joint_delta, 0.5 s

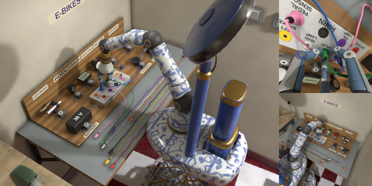R joints 17 37 17 88 -4 58 -91, 570 -18 68, -1 12 -99, 0 99 12, 20, tips 0 -17 146, 18 10 147, -16 7 146. Torso joints 505. Base. Camera -337 1016 1387, 38 -58 -72, -84 -54 -1

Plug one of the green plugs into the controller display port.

R577518546487575516419506t500495502i497500499m497505502 B500500500
